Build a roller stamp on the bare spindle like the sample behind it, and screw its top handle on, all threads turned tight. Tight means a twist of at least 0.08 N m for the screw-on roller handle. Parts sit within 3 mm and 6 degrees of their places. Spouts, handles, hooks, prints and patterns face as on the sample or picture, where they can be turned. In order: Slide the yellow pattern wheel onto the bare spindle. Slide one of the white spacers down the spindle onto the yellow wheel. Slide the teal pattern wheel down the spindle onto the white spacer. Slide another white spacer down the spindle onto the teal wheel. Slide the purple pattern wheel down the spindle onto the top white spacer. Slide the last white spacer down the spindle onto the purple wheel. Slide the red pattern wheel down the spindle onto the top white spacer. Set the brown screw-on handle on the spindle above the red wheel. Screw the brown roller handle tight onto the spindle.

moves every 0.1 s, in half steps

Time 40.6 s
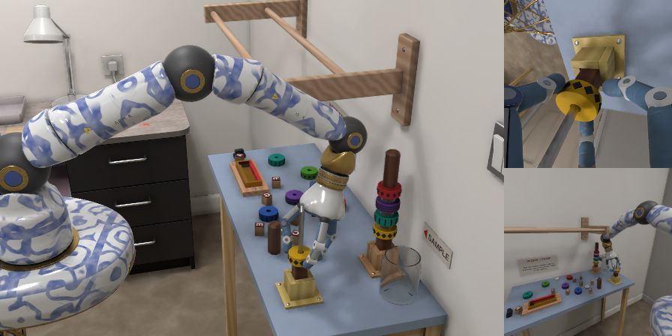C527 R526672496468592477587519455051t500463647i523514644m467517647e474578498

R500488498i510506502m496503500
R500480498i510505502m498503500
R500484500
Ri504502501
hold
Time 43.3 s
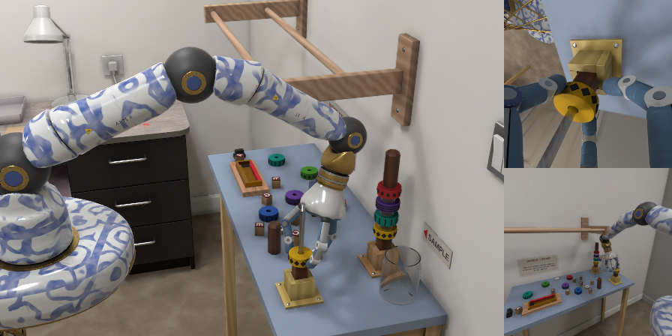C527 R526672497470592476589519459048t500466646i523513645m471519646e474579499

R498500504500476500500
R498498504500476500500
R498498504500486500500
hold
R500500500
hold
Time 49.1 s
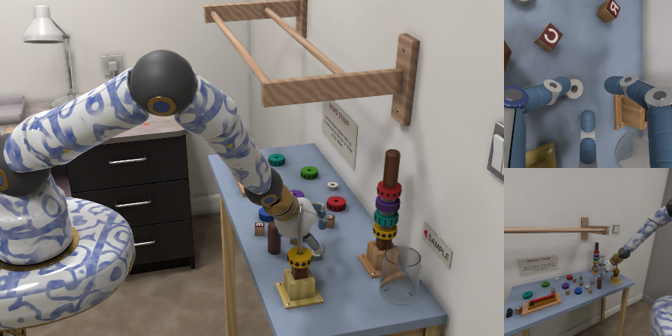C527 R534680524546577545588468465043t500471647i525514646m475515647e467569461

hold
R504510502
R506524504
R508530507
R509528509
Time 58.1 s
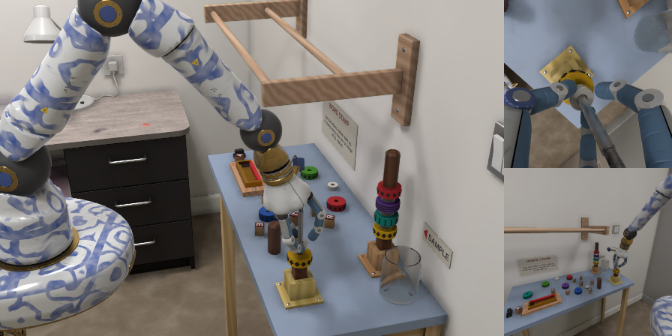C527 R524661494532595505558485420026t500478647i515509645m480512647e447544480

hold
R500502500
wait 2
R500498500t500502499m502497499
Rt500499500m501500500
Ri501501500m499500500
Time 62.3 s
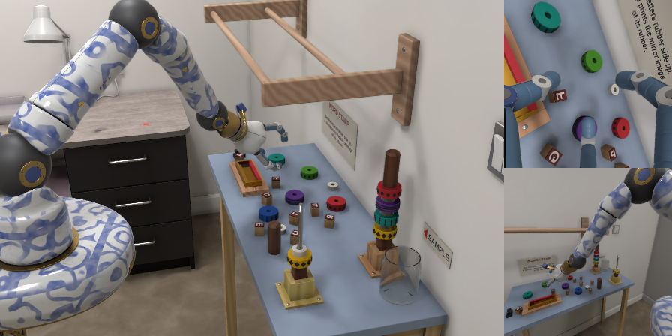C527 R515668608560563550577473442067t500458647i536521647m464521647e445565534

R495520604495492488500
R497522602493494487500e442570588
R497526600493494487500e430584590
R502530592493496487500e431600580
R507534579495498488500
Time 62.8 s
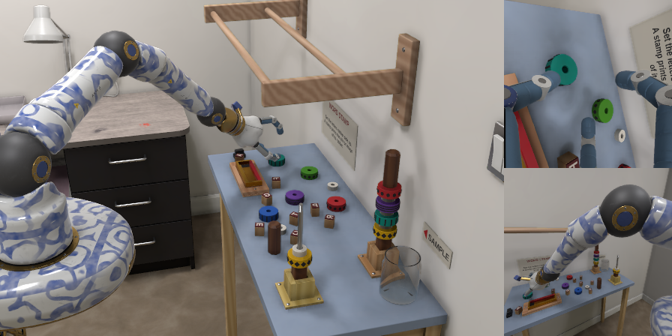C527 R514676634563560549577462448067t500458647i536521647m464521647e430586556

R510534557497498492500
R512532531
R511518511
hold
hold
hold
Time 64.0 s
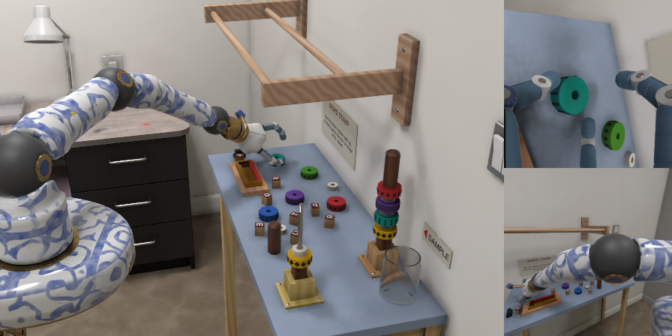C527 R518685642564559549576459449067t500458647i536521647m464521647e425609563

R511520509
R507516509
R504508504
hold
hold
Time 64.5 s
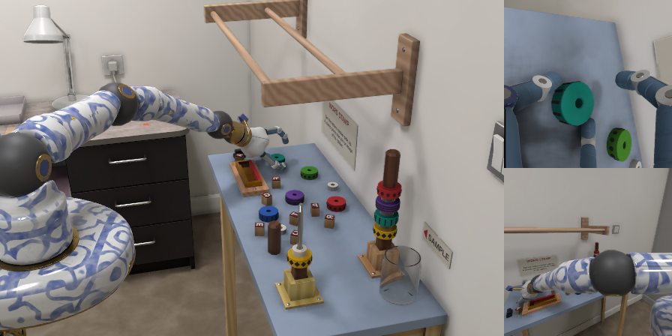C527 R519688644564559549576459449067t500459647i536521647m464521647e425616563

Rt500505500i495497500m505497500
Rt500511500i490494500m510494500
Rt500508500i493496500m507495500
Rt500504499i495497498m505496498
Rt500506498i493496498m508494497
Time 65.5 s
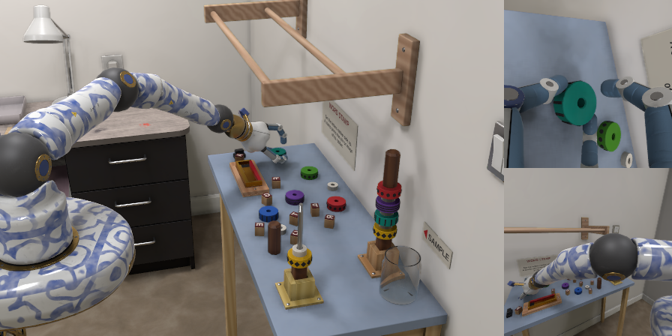C527 R520682640564559549576461448045t500467646i521512644m472519647e426608562

R500444434505502510500
R495440422507502513500
R494444413507504514500
R494446409507504515500m506490497
R494452403505506512500
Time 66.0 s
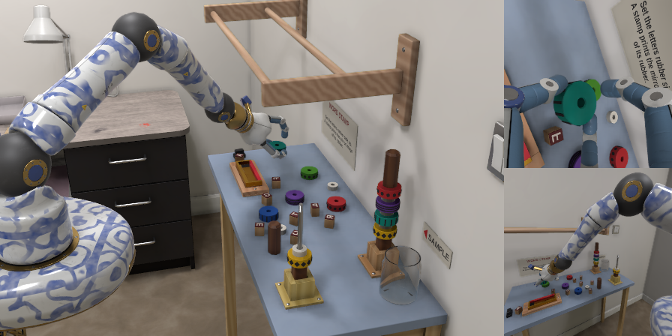C527 R519666618559562551578473443044t500467646i520512644m472519646e444573542

R495458399503508510500
R495464399503508508500
R495468399501508508500
R493468397502510506500
R491470397500512504500
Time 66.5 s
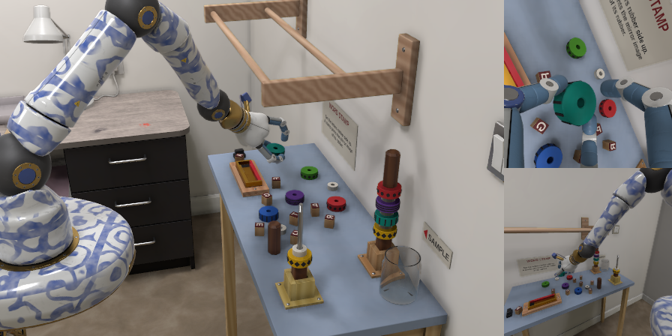C527 R516657591560564548574479436045t500467646i520512644m472519646e448555521

R493470395500512504500m505490498
R493470395500512502500
R493470397498514502500
R491470399498514502500
R491468397498514500500
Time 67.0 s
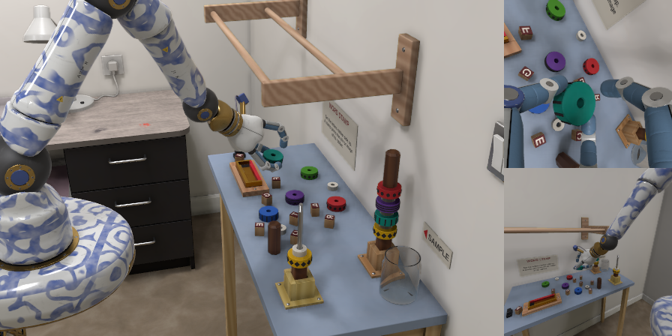C527 R514648564564565541567479429045t500467646i520512644m470518647e441543504

R493468395496514500500
R493468397496516498500
R493470399496516498500
R493468397496516498500
R493468395496514498500
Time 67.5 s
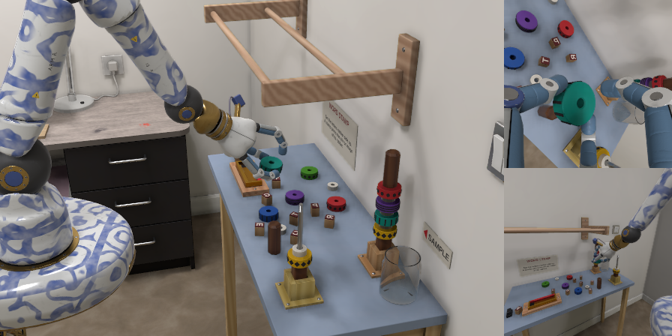C527 R512639536571564531557475421045t500467646i520512644m470518647e428534492

R491468397496514498500
R491468399496514496500
R495468399496514496500
R499470398496516496500
R513472403492516493500
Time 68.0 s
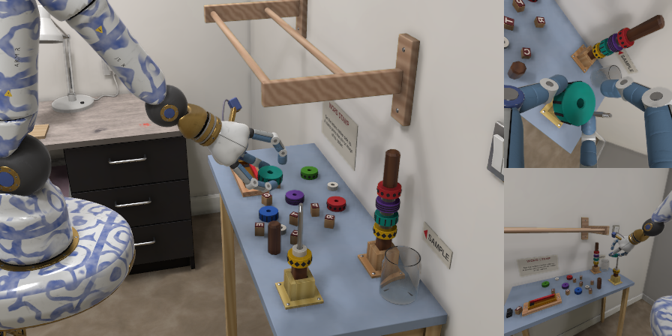C527 R510630509577561519545470416045t500467646i520512644m470518647e413529485

R532476414488518493500
R549486433486518493500
R553500455486516495500
R546512473490512495500
R527522488494506498500
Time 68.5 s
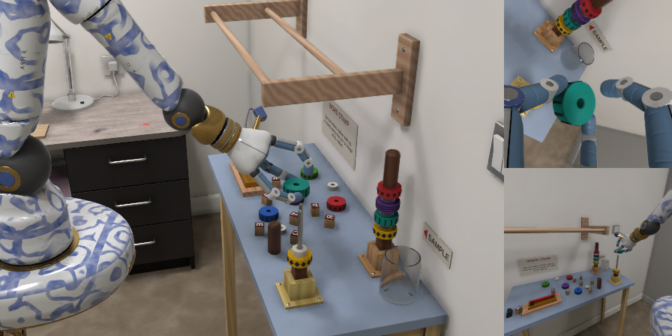C527 R522630495581559503533460414045t500467646i520512644m470518647e418530484

R510520497
R502510500
hold
hold
hold
R502500500500502498500
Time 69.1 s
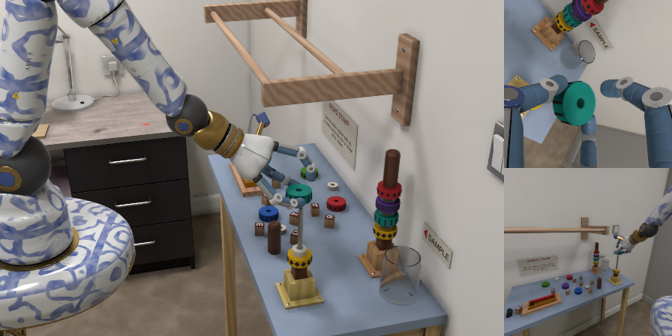C527 R523632494581558502532459415045t500467646i520512644m470518647e422531484

R504504500500504496500
R504506500500502496500
R502508500
R500510500
R500510500
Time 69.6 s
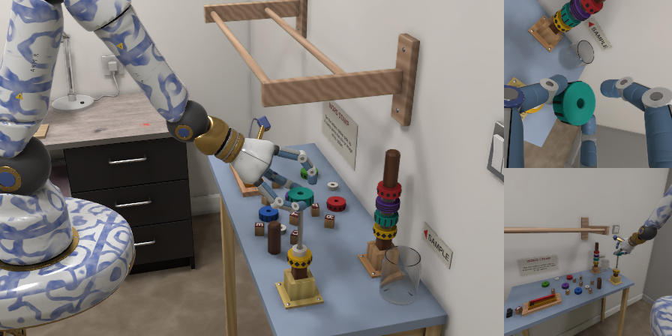C527 R524634495582557501530458414045t500467646i520512644m470518647e425532484

R500510500
R500510500e509504509
R500510500
R500510502
R500510500
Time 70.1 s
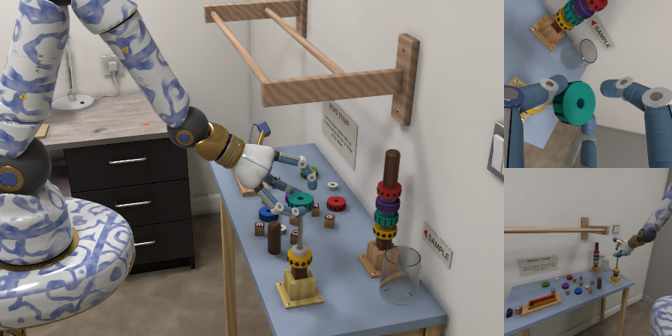C527 R524637495582557501530458414045t500467646i520512644m470518647e428533485

R500510500
R498510500
R498510500
R500508500
hold
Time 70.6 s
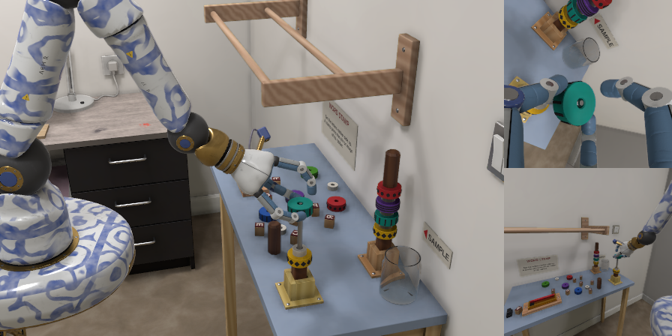C527 R524639495582557501530458414045t500467646i520512644m470518647e430534485

hold
hold
R500510500
R500522500
R500524500500500502500
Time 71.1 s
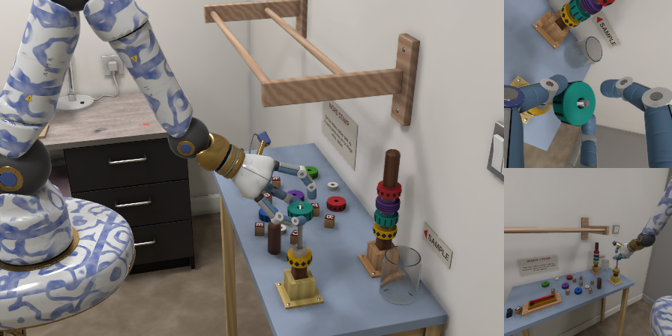C527 R524642495582557501530459414045t500467646i520512644m470518647e433535485

R500520500500500506500
R502516500499500510500
R504514500499500516500
R506516500501500522500
R504520500500500526500
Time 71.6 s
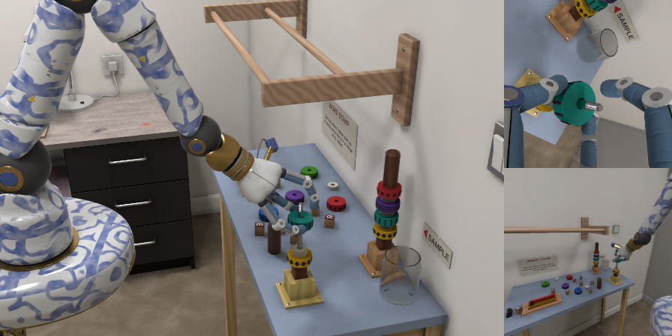C527 R524648495573568501536463414045t500467646i520512644m470518647e435536486

R506524498500502530500
R506526498500502532500
R506526500500500532500
R506524502500500530500
R506522502500500528500
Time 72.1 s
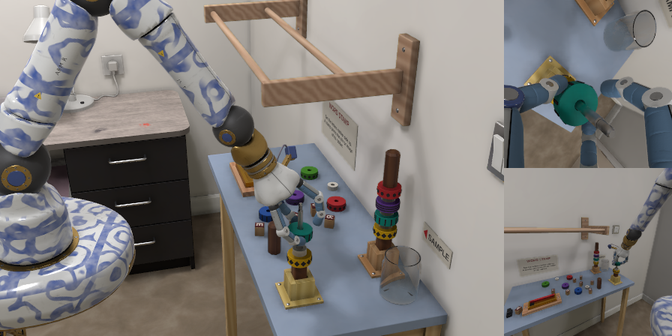C527 R525655495551586501544474414045t500467646i520512644m471518647e439539494

R504520500498500524500
R504518500499500518500
R502516500499500514500
R500516500
R500516500
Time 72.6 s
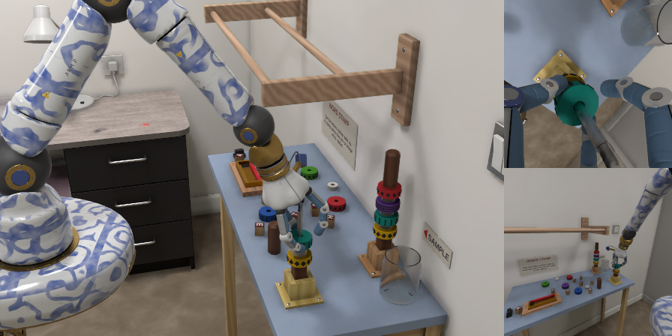C527 R526659495539592500547480414045t500467646i520512644m471518647e444543500

R500510500
R500504500
hold
hold
R500500500502508502500
R500500500502512500500
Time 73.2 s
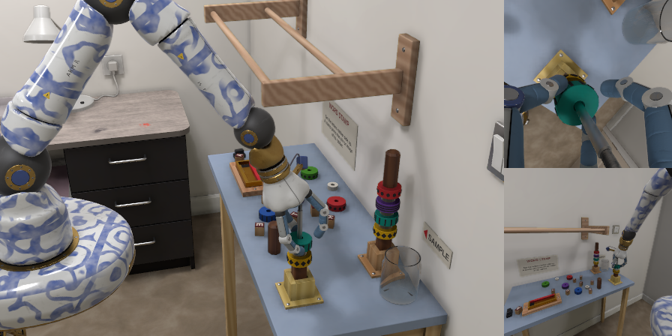C527 R526660495539592499544481412045t500467646i520512644m471518647e445544500

R500500500500508500500
hold
hold
Rt500505499m505493498
Rt500502500m502497500
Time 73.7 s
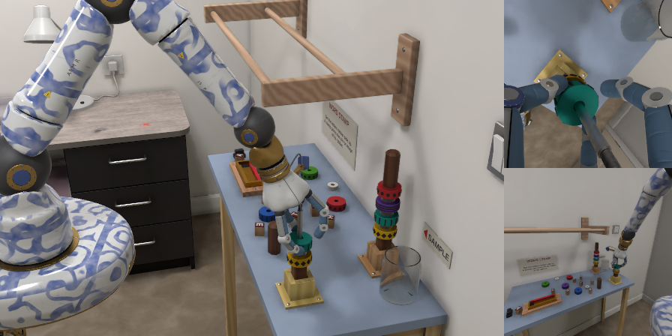C527 R526660495539592498542480412045t500467647i520512644m471519647e445544502

Rt500499500m499500500
Rt500499500i501501500m498500500
Rt500498500i502501500m498500500
Rt500498500i503502500m498501500
Rt500494500i508504501m495502500
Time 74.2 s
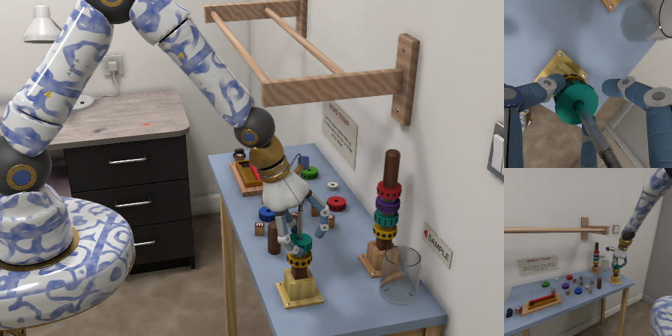C527 R526660495539592498543480412051t500464647i523514644m468520647e445544502

Rt500494500i511506502m495502500
Rt500497500i511506502
Rt500499500m499500500
Rm500499500
Ri502501500
R500496500
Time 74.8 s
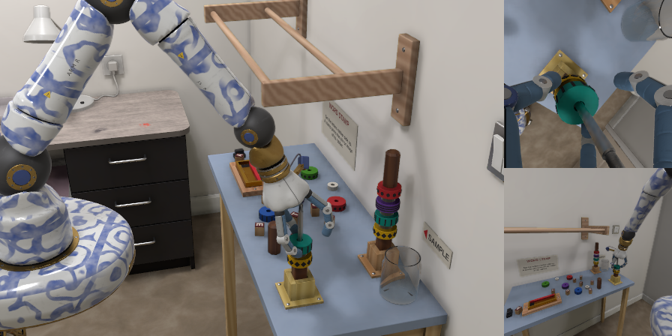C527 R526660495539592498542480412065t500459647i534520647m464521647e445544502

R500488500
R500480500
R500484500
hold
hold
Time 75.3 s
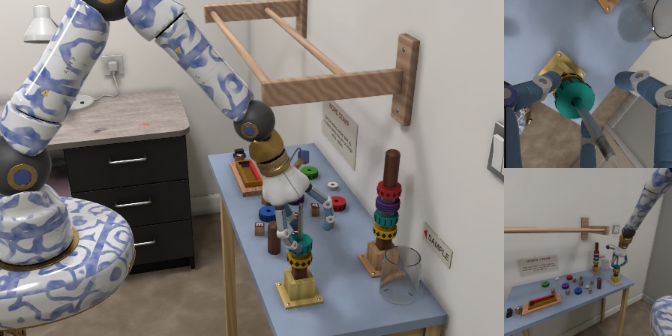C527 R526657495539592498543480412066t500459647i535520647m464521647e443543502

hold
R502506498
R504512498
R504516498
R502514498
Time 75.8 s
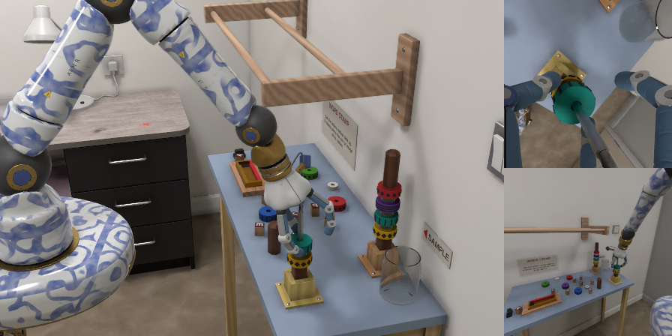C527 R526660495539592498542480412066t500459647i535520647m464521647e445544502

R502508498
hold
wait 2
Rt500506500i495497500m505497500
Rt500512500i490494500m510494500
Rt500503499i496498499m504497498
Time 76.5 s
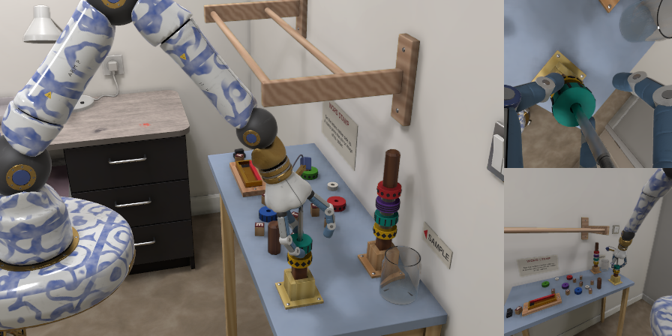C527 R527661494539592498542480412056t500465647i531518647m468519647e445545501

Rt500505498i493496498m508495497
Ri495497498
Rt500507499i495497499m507495499
Rm505494499
hold
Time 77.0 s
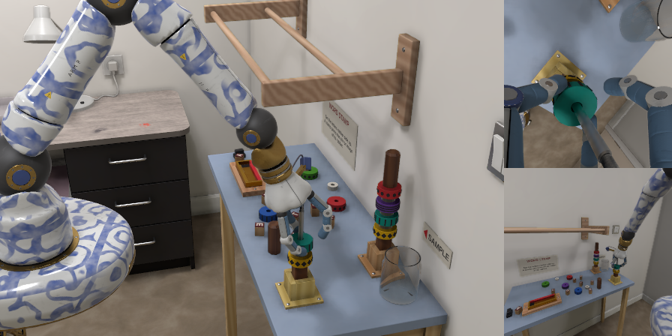C527 R527661494539592498542480412047t500466646i523514645m471519646e445545501

R500500500500498500500m505492498
R500500500500490500500
R500500500500484500500
R500498500500484500500
R500498502500488500500
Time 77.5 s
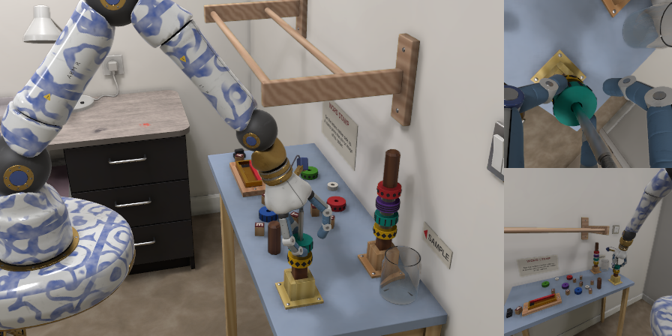C527 R527661495539592502551480416047t500466647i523514645m471519646e446544498

hold
hold
hold
Rt500503499m502496499
R500500500t500501500m501500500
Rt500499500i501501500m499500500
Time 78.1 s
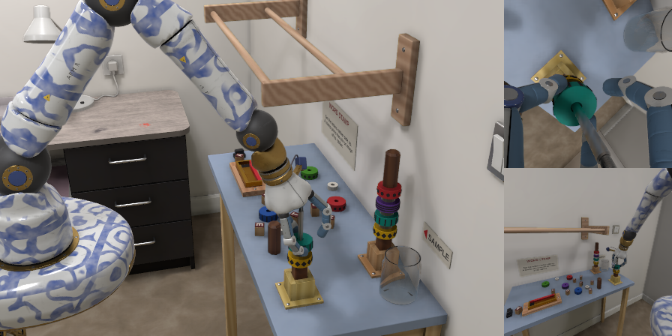C527 R527661495539592503553480417048t500466647i523514645m470519647e446544497

Rt500498500i502501500m499501500
Rt500497500i503502500m498500500
Rt500497500i503502500m497501500
Rt500495500i508505501m495502500
Ri509505502m495501500
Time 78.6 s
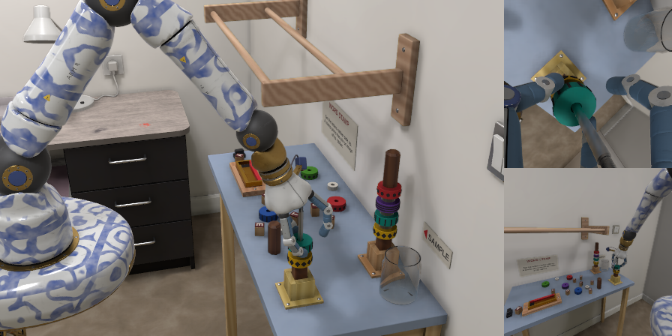C527 R527661495539592503553480417057t500462647i527516645m467521647e446544497

Rm498500500
Ri504502501
Ri502501500
hold
R500492500
